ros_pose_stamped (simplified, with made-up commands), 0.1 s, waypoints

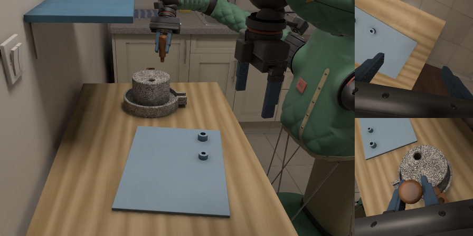R 662 -213 206, 25 58 -78, 92 -40 -1, 27. L 608 413 303, 0 0 -100, 0 100 0, 110. Camera 899 923 571, -23 -84 -49, -97 24 3
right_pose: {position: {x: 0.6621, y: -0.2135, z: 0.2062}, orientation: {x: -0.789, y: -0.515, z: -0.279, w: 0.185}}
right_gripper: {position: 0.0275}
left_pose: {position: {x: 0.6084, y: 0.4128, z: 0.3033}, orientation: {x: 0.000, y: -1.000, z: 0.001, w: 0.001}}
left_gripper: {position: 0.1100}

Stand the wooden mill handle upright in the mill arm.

right_pose: {position: {x: 0.6811, y: -0.2939, z: 0.1869}, orientation: {x: -0.792, y: -0.517, z: -0.273, w: 0.177}}
right_gripper: {position: 0.0000}
left_pose: {position: {x: 0.6081, y: 0.4108, z: 0.3033}, orientation: {x: 0.000, y: -1.000, z: 0.000, w: 0.001}}
